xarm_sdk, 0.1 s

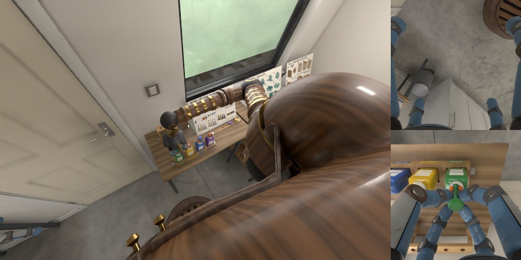R 460 -155 998, 0 0 -100, 77 64 0, 22, tips 0 -21 178, 21 0 178, 0 20 178, -20 0 178. L 366 515 1193, 0 0 -100, 0 -100 0, 195, tips 0 110 179, 110 0 179, 0 -110 179, -110 0 179. Base. Head -35 55. Camera 94 -39 1732, 47 -33 -82, -57 -82 0
right.set_servo_cartesian([460.5, -155.2, 997.5, 180.0, 0.4, 129.7])
right.set_gripper_position(96)
right.move_thumb(0.0, -21.1, 178.1)
right.move_index(21.2, -0.1, 178.2)
right.move_middle(-0.3, 20.5, 178.4)
right.move_ring(-20.5, 0.3, 178.4)
left.set_servo_cartesian([365.8, 515.5, 1193.4, 179.9, 0.1, 0.0])
left.set_gripper_position(850)
left.move_thumb(0.0, 109.8, 178.8)
left.move_index(109.8, 0.0, 178.8)
left.move_middle(0.0, -109.8, 178.8)
left.move_ring(-109.8, 0.0, 178.8)
base.move(0.0, 0.0, 0.0)
head.move(-34.8, 55.2)

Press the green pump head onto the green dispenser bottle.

right.set_servo_cartesian([459.3, -155.2, 990.2, 180.0, 0.4, 129.7])
right.set_gripper_position(30)
right.move_thumb(0.0, -9.4, 171.6)
right.move_index(4.3, -0.2, 169.1)
right.move_middle(0.6, 4.4, 169.5)
right.move_ring(-3.6, -0.7, 169.4)
left.set_servo_cartesian([365.8, 515.4, 1193.3, 179.9, 0.0, 0.0])
